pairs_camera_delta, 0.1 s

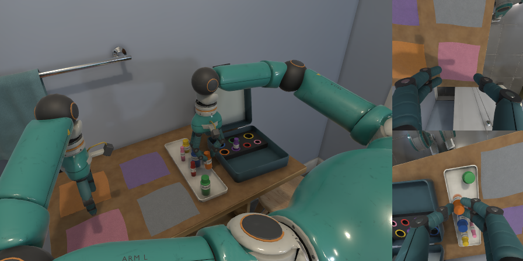R 36 71 776, 5 84 53, -94 22 -26, 10, tips 0 -14 145, 12 13 146, -12 13 147. L -257 163 612, 4 85 53, 47 45 -76, 59, tips 0 39 145, 12 -38 147, -12 -38 146. Camera 593, -5 -84 -54

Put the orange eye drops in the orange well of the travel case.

R: position x=+4 y=-24 z=-3 rotation rx=-0.1 ry=-2.1 rz=-1.3 grip=-10 thumb thumb_x=+0 thumb_y=+9 thumb_z=-3 index index_x=+0 index_y=-6 index_z=-3 middle middle_x=+0 middle_y=-8 middle_z=-3 | L: position x=+0 y=+0 z=+0 grip=+1 thumb thumb_x=+0 thumb_y=+0 thumb_z=+0 index index_x=+0 index_y=+0 index_z=+0 middle middle_x=+0 middle_y=+0 middle_z=+0
